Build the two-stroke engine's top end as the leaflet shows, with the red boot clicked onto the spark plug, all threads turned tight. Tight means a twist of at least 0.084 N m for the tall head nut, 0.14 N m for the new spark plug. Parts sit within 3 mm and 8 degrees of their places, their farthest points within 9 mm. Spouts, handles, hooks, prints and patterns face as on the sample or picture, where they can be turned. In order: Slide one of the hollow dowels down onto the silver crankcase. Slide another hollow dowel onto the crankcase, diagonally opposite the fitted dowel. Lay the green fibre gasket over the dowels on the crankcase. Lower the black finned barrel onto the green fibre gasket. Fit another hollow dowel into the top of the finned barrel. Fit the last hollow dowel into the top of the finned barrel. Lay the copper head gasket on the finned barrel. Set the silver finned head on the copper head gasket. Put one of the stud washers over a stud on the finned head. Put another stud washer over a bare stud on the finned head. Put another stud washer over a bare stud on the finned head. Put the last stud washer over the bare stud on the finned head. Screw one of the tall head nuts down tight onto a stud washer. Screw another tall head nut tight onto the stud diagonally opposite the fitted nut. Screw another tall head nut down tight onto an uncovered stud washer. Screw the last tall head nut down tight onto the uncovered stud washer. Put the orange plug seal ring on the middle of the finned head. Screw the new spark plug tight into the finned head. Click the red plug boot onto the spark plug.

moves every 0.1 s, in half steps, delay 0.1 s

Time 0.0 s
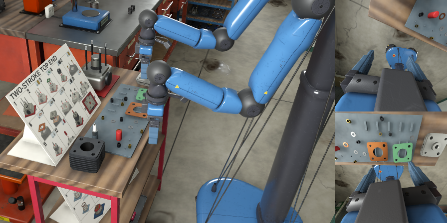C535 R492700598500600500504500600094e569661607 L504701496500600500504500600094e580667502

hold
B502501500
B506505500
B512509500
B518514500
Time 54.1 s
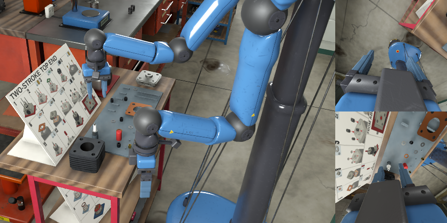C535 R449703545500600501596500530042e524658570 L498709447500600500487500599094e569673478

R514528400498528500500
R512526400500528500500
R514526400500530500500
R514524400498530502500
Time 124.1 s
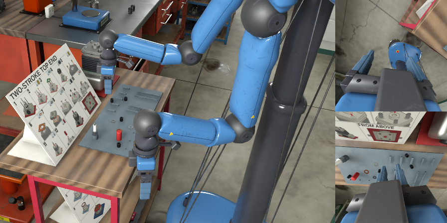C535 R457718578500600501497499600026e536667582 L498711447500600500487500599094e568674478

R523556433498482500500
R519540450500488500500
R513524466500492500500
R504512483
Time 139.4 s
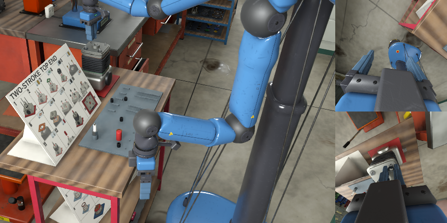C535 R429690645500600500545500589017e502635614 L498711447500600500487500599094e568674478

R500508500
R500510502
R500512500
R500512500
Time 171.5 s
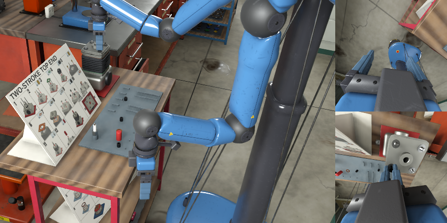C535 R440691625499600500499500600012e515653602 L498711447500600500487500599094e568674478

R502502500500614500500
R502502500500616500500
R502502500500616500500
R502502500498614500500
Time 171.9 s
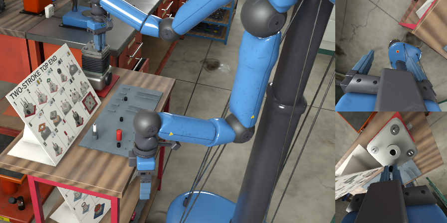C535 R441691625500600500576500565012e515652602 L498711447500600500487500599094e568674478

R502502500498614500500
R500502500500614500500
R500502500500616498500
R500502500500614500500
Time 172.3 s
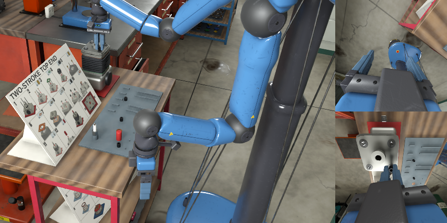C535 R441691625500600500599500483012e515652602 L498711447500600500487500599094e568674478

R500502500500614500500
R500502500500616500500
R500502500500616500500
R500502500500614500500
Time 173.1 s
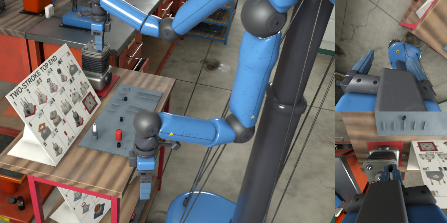C535 R441691625500600500491500400012e515652602 L498711447500600500487500599094e568674478

hold
R500500500
R500500500500490500500
R500498500500450500500
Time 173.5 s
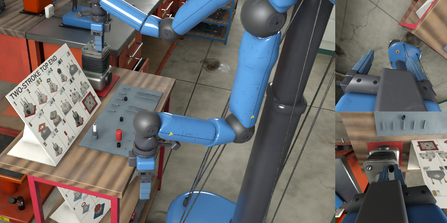C535 R441692625500600500491500400019e515652602 L498711447500600500487500599094e568674478

R500498500500408500500
R500500500500390500500
R500500500500386500500
R500500500500386500500
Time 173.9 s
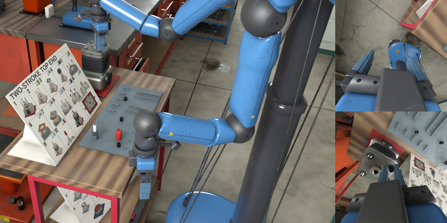C535 R441692625500600500555500417019e515652602 L498711447500600500487500599094e568674478

R500498500498384500500
R500498500498384500500
R500500500500386500500
R502500500500386500500
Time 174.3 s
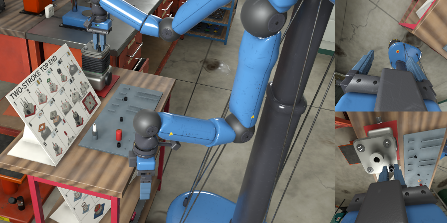C535 R441691625500600500599500489019e514652602 L498711447500600500487500599094e568674478

R502500500500386500500
R500498500500384502500
R500498500500384500500
R500500500500386500500
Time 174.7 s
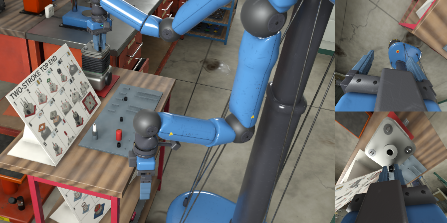C535 R441691625500600500572500570019e515653602 L498711447500600500487500599094e568674478

R500500500500386500500
R500500500500386500500
R500500500500386500500
R500500500500384500500
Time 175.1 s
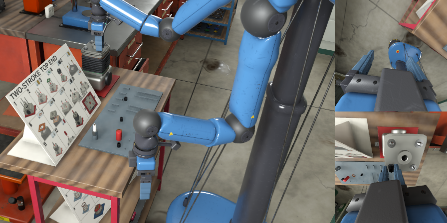C535 R441692625500600500494500600019e515652602 L498711447500600500487500599094e568674478

R500498500500384500500
R500498500500386500500
R502500500500386502500
R502500500500386502500
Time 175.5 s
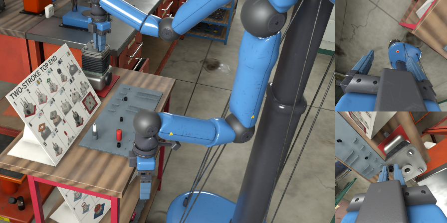C535 R441691625500600500419500559019e514652602 L498711447500600500487500599094e568674478

R500500500500384500500
R500498500500384500500
R500498500500394500481
R500500500500434500500
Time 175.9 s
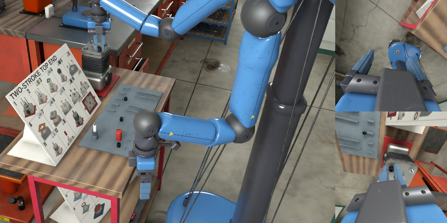C535 R441691625500600499403500477019e515652602 L498711447500600500487500599094e568674478

hold
hold
hold
hold
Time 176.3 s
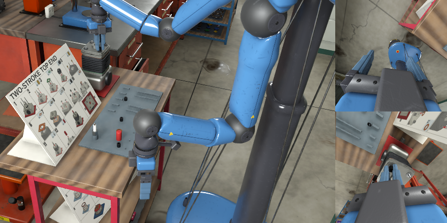C535 R441691625500600500409500458012e514652602 L498711447500600500487500599094e568674478

R500500500500548500500
R500500500500596500500
R500500500500612500500
R500500500500614500500
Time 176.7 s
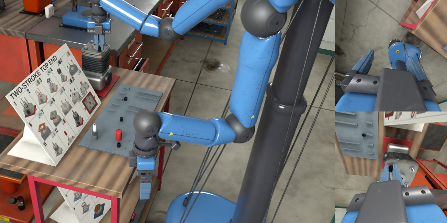C535 R441692625500600499400500503012e515652602 L498711447500600500487500599094e568674478

R500500500500616500500
R500500500500616500500
R500500500500614500500
R500500500500614500500
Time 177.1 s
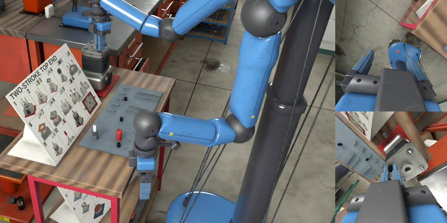C535 R441692625500600500439500579012e515653602 L498711447500600500487500599094e568674478

R500500500500614498500
R500500500500616498500
R500500500500616500500
R500500500500614500500
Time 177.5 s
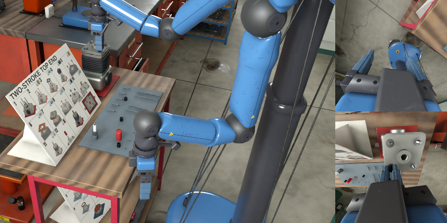C535 R441692625500600500521500598012e515652602 L498711447500600500487500599094e568674478

R500500500500614500500
R500500500500616500500
R500500500500616500500
R500500500500614500500
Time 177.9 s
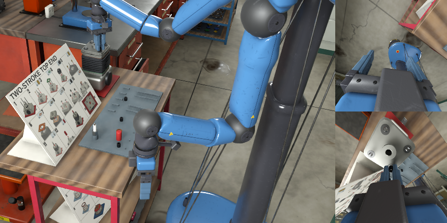C535 R441692625500600500589500547012e515652602 L498711447500600500487500599094e568674478

R500500500500614500500
R500500500500616500500
R500500500500616500500
R500500500500614500500
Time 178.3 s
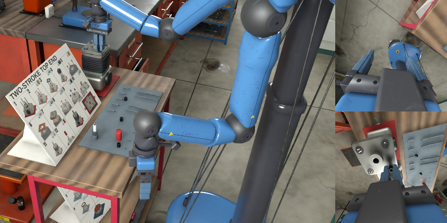C535 R441692625500600500593500462012e515653602 L498711447500600500487500599094e568674478

R500500500500614500500
R500500500500616500500
R500500500500616500500
R500500500500606500510
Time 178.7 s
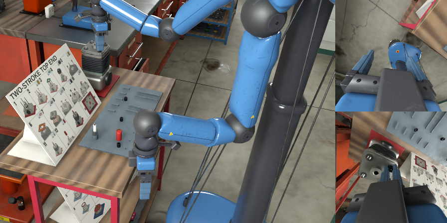C535 R441692625500600500530500405012e515653602 L498711447500600500487500599094e568674478

R500500500500566500507
hold
hold
R502498500500492500500
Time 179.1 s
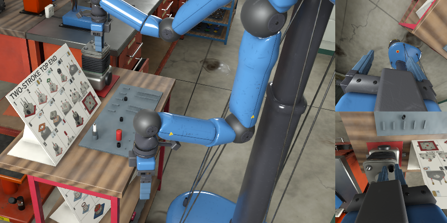C535 R441692625500600500491500400019e515653602 L498711447500600500487500599094e568674478

R502498500500454500500
R500500500500412500500
R500500500500394500500
R500498500500390500500
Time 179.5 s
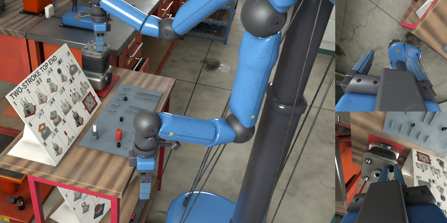C535 R441692625500600500535500406019e515653602 L498711447500600500487500599094e568674478

R500498500500390500500
R500500500500390500500
R500500500500390500500
R502500500500390500500
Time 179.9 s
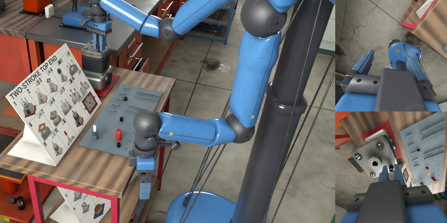C535 R441692625500600500593500463019e515653602 L498711447500600500487500599094e568674478

R502500500500390500500
R500500500500388500500
R500498500500388500500
R500498500500390500500
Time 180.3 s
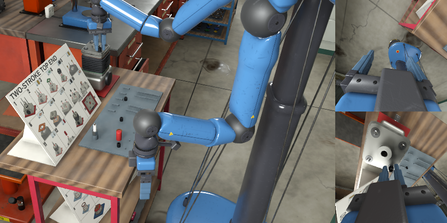C535 R441692625500600500590500545019e515653602 L498711447500600500487500599094e568674478

R500500500500390500500
R500500500500390500500
R500498500500390500500
R500498500500390500500
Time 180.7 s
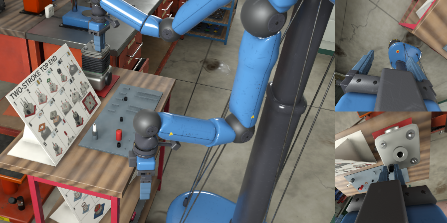C535 R441692625500600500527500596019e515653602 L498711447500600500487500599094e568674478

R502500500500390500500
R502500500500390500500
R500500500500390500500
R500500500500398500481
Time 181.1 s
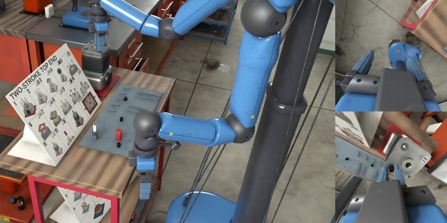C535 R441692625500600499447501585019e515652602 L498711447500600500487500599094e568674478

R500498500500436502500
R500498500500478502500
hold
hold
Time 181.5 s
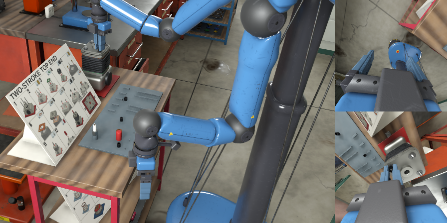C535 R441692625500600499418500558012e515653602 L498711447500600500487500599094e568674478

hold
R500500500500546500500
R500500500500590500500
R500500500500604498500
R500500500500606498500
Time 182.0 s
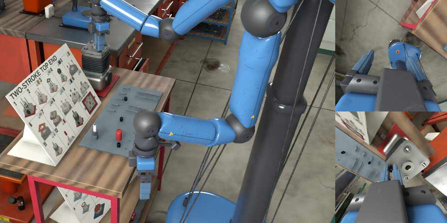C535 R441692625499600500450500587012e515653602 L498711447500600500487500599094e568674478

R500500500500608500500
R502500500500606500500
R502500500500606500500
R502500500500606500500
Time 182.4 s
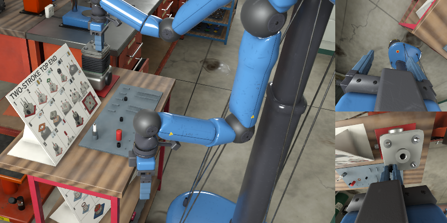C535 R441692625500600500529500596012e515653602 L498711447500600500487500599094e568674478

R500500500500606500500
R500500500500608500500
R500500500500608500500
R500500500500606500500
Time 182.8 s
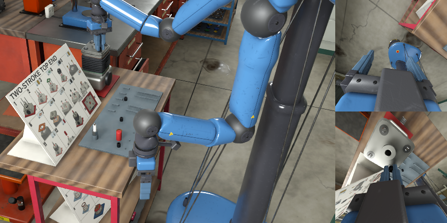C535 R441692625500600500590500545012e515653602 L498711447500600500487500599094e568674478

R500500500500606500500
R500500500500606500500
R500500500500606500500
R500500500498604500500
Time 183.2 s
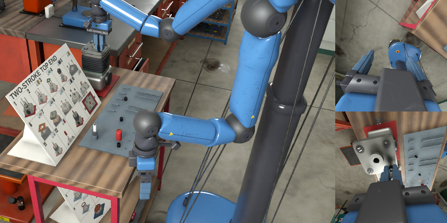C535 R441692625500600500594500466012e515653602 L498711447500600500487500599094e568674478

R500500500500592500500
R500500500500578500500
R500500500500564500500
R500500500500552500500
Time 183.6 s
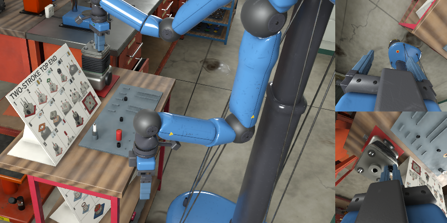C535 R441692625500600500554500416012e515652602 L498711447500600500487500599094e568674478

R500500500500540500500
R500500500500530500500
R500500500500518500500
hold
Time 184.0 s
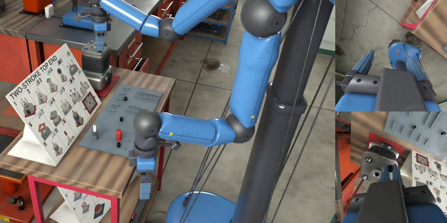C535 R441692625500600500530500405012e515652602 L498711447500600500487500599094e568674478

hold
R500500500500518500500
R500500500500532500500
R500500500500524500500
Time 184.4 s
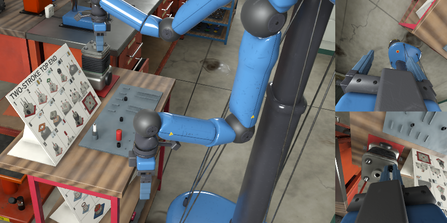C535 R441692625500600500521500402012e515652602 L498711447500600500487500599094e568674478

R500500500500510500500
hold
hold
R500500500500520500500
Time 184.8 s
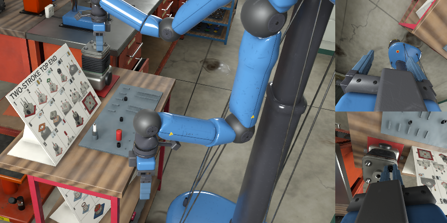C535 R441692625500600500514500401012e515652602 L498711447500600500487500599094e568674478

R500500500500534500500
R500500500500524500500
R502500500500510500500
hold
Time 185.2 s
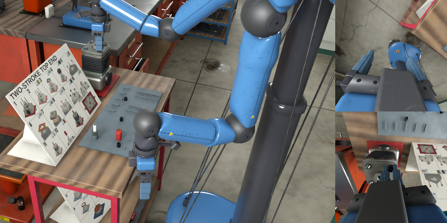C535 R441692625500600500499500400013e515652602 L498711447500600500487500599094e568674478

hold
R502500500500500500510
R502500500500500500508
hold
R500498500
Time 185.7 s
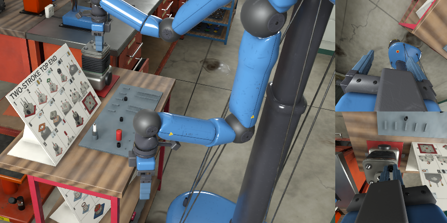C535 R441692625500600500498500400020e515653602 L498711447500600500487500599094e568674478

hold
hold
hold
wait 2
R500486500500496502500
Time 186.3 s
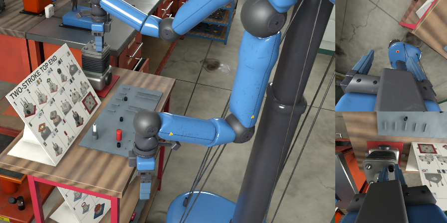C535 R441692625500600500498500400021e515653602 L498711447500600500487500599094e568674478

R502472500502488504500
R509472493505460510500
R520480482508430515500
R535500472509414513500
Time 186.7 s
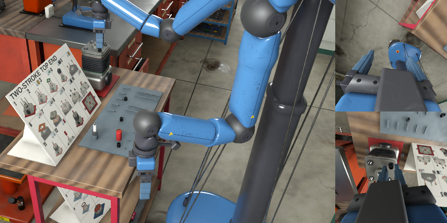C535 R441687625496600501512502401021e516654601 L498711447500600500487500599094e568674478

R545518465511408507500
R541530470510406499500
R534534476509404491500
R528542479505404487500
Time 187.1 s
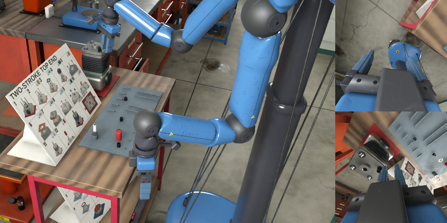C535 R450690618488599503572511431021e528662597 L498711447500600500487500599094e568674478

R530548479503406486500
R532550479503404486500
R532550479501404488500
R532550479499404494500
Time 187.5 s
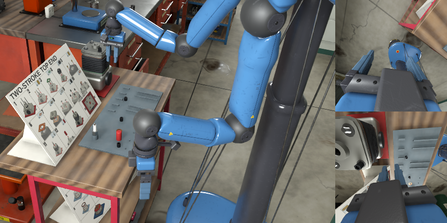C535 R456700613497600501600503497021e532665594 L498711447500600500487500599094e568674478

R532552477500404498500
R530552477500404500500
R528550479500406500500
R528550479500406500500
